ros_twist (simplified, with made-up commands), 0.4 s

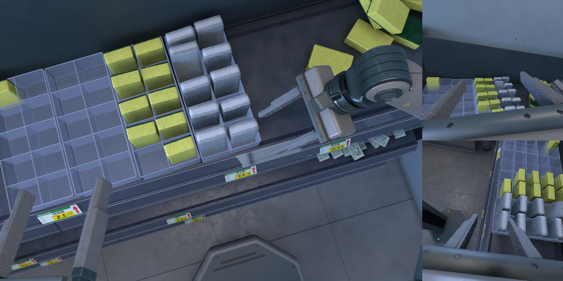R 548 -107 1375, -1 57 -82, 100 3 0, 70. L 503 251 1612, 86 -33 -38, -17 -90 40, 128. Camera 416 57 2171, 18 -5 -98, -28 -96 -1

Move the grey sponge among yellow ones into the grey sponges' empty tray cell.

finished: true
